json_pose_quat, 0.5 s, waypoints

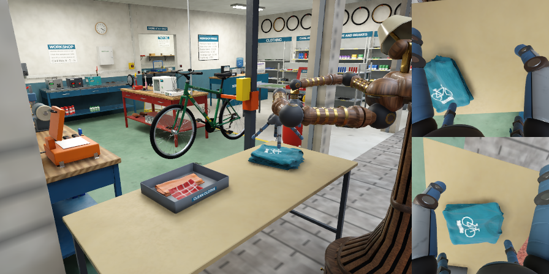R 703 -258 263, 0 0 -100, -75 66 0, 195, tips 0 -110 179, 146 0 157, 0 110 179, -146 0 158. L 612 212 255, 0 -1 -100, -50 86 -1, 195, tips 0 110 178, 146 1 157, 0 -110 179, -146 0 157. Base. Camera -74 1764 789, 60 -74 -29, -78 -62 -3
{"right": {"position": [0.703, -0.258, 0.263], "rotation": [0.002, -0.413, 0.911, -0.002], "gripper": 0.195, "thumb": [0.000, -0.110, 0.179], "index": [0.146, 0.000, 0.157], "middle": [0.000, 0.110, 0.179], "ring": [-0.146, 0.000, 0.158]}, "left": {"position": [0.612, 0.212, 0.255], "rotation": [0.001, -0.261, 0.965, -0.004], "gripper": 0.195, "thumb": [0.000, 0.110, 0.178], "index": [0.146, 0.001, 0.157], "middle": [0.000, -0.110, 0.179], "ring": [-0.146, 0.000, 0.157]}, "base": [0.000, 0.000, 0.000]}

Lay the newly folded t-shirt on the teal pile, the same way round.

{"right": {"position": [0.687, -0.260, 0.267], "rotation": [0.000, -0.382, 0.924, 0.003], "index": [0.145, 0.000, 0.157], "middle": [0.000, 0.109, 0.179], "ring": [-0.146, 0.000, 0.157]}, "left": {"position": [0.589, 0.217, 0.257], "rotation": [-0.002, -0.176, 0.984, -0.002], "index": [0.145, 0.000, 0.158], "ring": [-0.146, 0.000, 0.158]}}
